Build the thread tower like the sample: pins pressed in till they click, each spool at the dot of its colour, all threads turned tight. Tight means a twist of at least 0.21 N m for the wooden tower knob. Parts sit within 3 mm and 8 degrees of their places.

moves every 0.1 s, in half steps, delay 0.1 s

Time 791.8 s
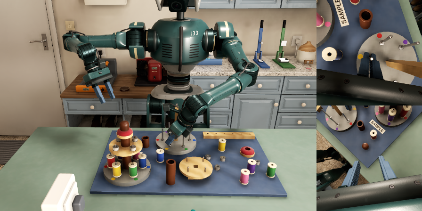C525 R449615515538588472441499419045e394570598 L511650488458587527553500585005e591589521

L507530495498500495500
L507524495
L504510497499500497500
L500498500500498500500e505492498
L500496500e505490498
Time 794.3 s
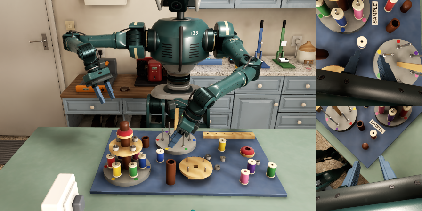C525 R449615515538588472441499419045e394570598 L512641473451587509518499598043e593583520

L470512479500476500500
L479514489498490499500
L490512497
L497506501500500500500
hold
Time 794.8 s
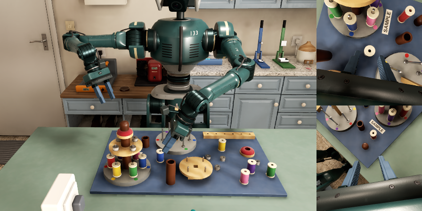C525 R449615515538588472441499419045e394570598 L507643469451587502503500600043e587583519

hold
L489520499
L480538499
L475542501
L480534499
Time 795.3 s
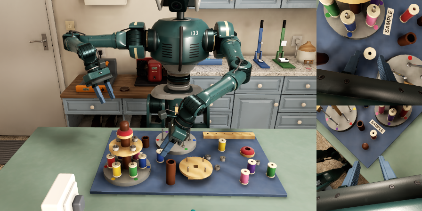C525 R449615515538588472441499419045e394570598 L504648469451587502503499600043e584586520

L488522501
L493512501
hold
hold
hold
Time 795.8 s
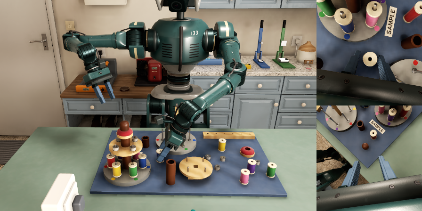C525 R449615515538588472441499419045e394570598 L502653469451587502503500600043e579589521

L500500500500500500460
L500500500500500500460
L500500500500500500460
hold
hold
hold
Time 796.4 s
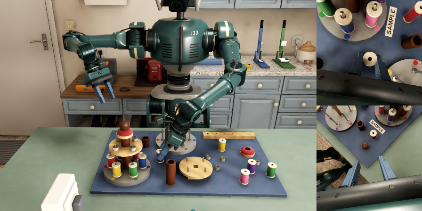C525 R449615515538588472441499419045e394570598 L502653469451587502503500600027e579589521

L500490500
L500474500
L508456506
L521442515
L538432526
L551428532
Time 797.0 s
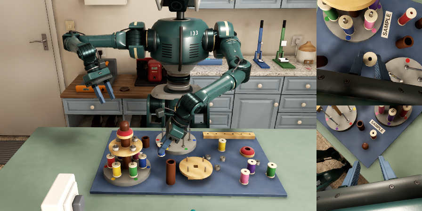C525 R449615515538588472441499419045e394570598 L503645470451587502503500600027e585584520

L561430535
L567436540e591458514
Re500500500 L569452550e590464520
L566468564
L560490572
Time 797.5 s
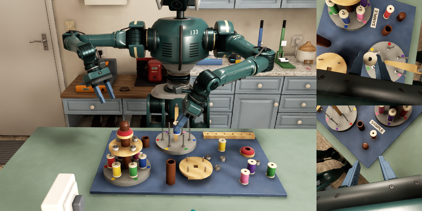C525 R449615515538588472441499419045e394569598 L519628480451587501503500600027e608573522

L550502574
L539516564
L526526546
L515528528
L506526514
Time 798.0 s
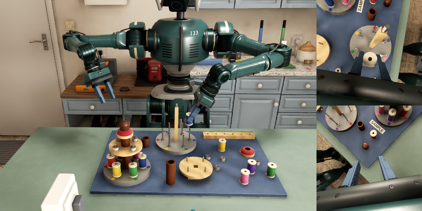C525 R449615515538588472441499419045e394570598 L531629497451587502503500600027e625573529

L503520504
L500510500
hold
hold
hold
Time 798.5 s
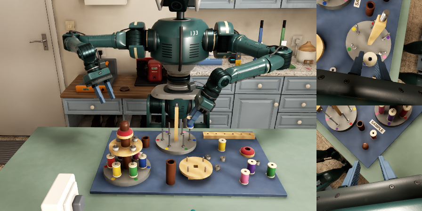C525 R449615515538588472441499419045e394570598 L532633499451587502503499600027e626575530

L500504500
L500510500
L500512500
L500514500
L500518500
L500526500
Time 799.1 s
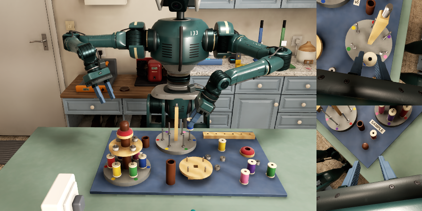C525 R449615515538588472441499419045e394570598 L532636499451587502503499600027e626576530

L500536500
L500544500
L500542500
L498534499
L500522500
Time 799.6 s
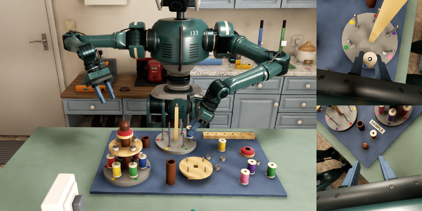C525 R449615515538588472441499419045e394570598 L532645499451587502503499600027e625580530

L500512500
L500506500
hold
hold
L500500500500500500512
hold
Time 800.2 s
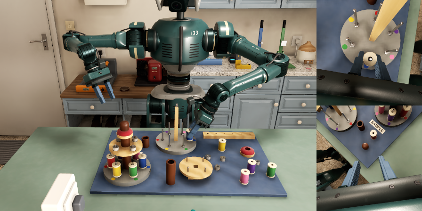C525 R449615515538588472441499419045e394570598 L532648499451587502503499600027e625582530

hold
hold
L500496500
L502484501e504486500
L507470499e510480503
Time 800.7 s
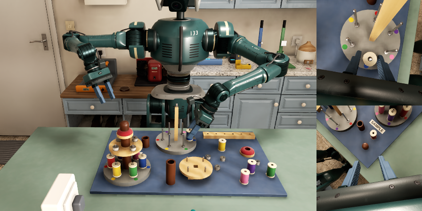C525 R449615515538588472441499419045e394570598 L532647499451587502503499600039e625582530

L521462499e517476506
L538462496500500500504
L560466487
L577472476
L585484464
